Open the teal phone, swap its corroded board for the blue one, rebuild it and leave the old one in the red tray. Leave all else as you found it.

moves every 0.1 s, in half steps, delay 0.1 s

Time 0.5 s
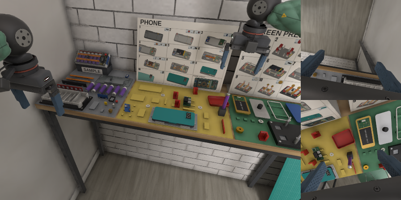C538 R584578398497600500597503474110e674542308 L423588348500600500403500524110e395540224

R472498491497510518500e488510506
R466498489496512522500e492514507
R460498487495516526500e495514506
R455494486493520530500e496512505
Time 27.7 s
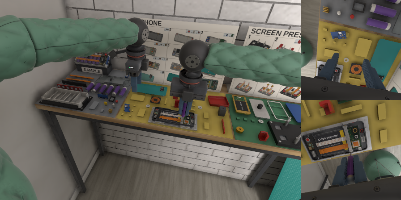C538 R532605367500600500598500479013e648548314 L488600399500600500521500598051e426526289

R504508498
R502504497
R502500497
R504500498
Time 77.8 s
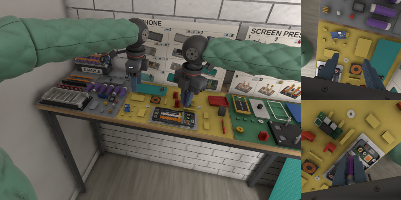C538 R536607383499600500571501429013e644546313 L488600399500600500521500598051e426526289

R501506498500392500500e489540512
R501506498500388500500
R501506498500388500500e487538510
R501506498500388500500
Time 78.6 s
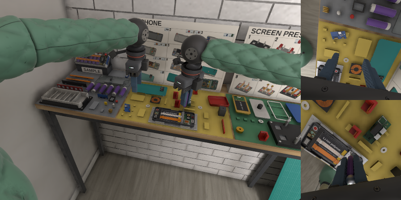C538 R536607383500600500567500574013e644554316 L489600399500600500521500598051e426526289

R501506496499388502500e488530506
R502506497499390502500
R501506496500390500500e485528506
R501506496500388500500
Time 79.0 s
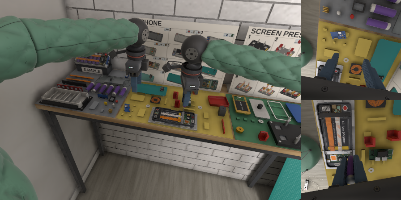C538 R536607383500600500492500600013e645558317 L489600399500600500521500598051e426527289

R501506496500388500500e485526506
R502506497500386500500
R502506497500386500500e485526506
R502506497500390500500
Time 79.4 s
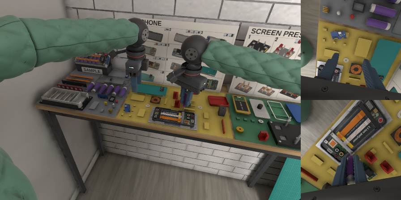C538 R536607383500600500415500553013e645562317 L488600399500600500521500598051e426526289

R502506497500388500500e486522505
R502506497500388500500
R502506497500390500500e486522505
R502506497500388500500
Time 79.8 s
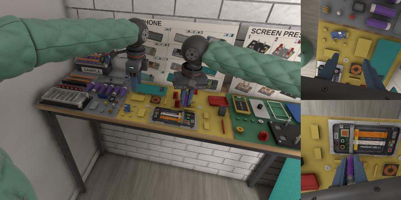C538 R536607382500600501401500483013e645564318 L488600399500600500521500598051e426526289

R502504497500394500500e488520503
R502504497500430500500
R502502497500474500500
R502496497
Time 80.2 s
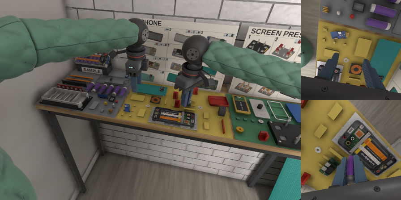C538 R536607383499600501429500430013e646565318 L488600399500600500521500598051e426527289

R502490497500504500500
R501488496500540500500
R501490496501582498500e480494500
R500496497501602498500e481492498
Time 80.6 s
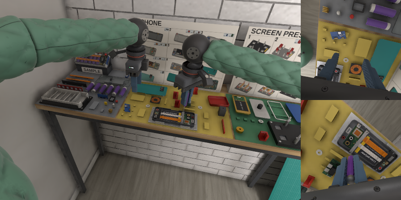C538 R536606382500600501416500445013e646565318 L489600399500600500521500598051e426526289

R500496497500608500500
R500496497499612502500e482500501
R501496498500612500500
R501494498500608500500e483498500
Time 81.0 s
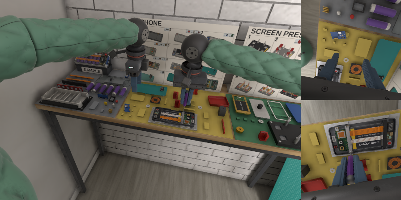C538 R536606383500600500403500524013e645562318 L489600399500600500521500598051e426526289

R502496497500606500500
R502496497500610500500e483496500
R501496498500610500500
R501494498500610500500e483496500
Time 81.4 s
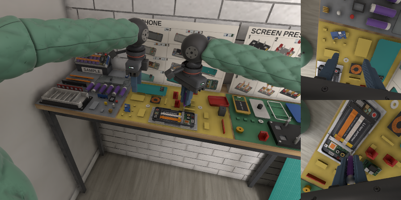C538 R536606382501600500450500587013e645559317 L489600399500600500521500598051e426526289

R501496498500608500500
R501496498500608500500e483496500
R501496498500608500500
R504494498500612500500e487492498
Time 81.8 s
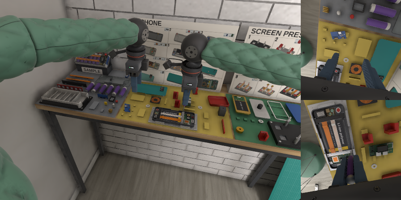C538 R536606383500600499529500596013e644557316 L489600399500600500521500598051e426526289

R502496497500608500500
R501494498502610501500e484490498
R501496498500608500500
R504496498500610500500e484492498
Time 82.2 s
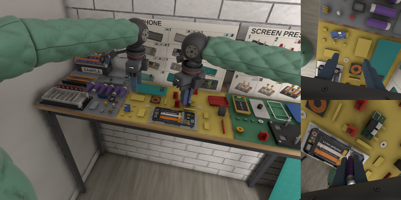C538 R536605383500600500589500545013e644552315 L488600399500600500521500598051e426526289

R502496497502608501500
R502494497502608501500e484488498
R502496497499608502500
R502494497499608502500e480486497
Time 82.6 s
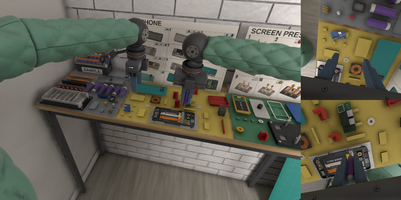C538 R536605383499600500594501465013e644548314 L489600399500600500521500598051e426526289

R502496497500572500500
R501496496500530500500
R501498496500506500500
R501496498
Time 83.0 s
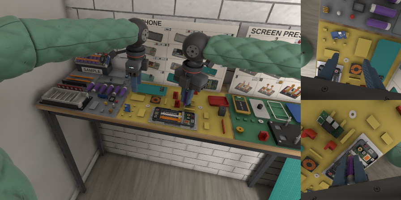C538 R536605383499600500571500429013e644544313 L488600399500600500521500598051e426526289

hold
R502500497500504500500
R502506497500510500500
R501506498502508501500
R500504497
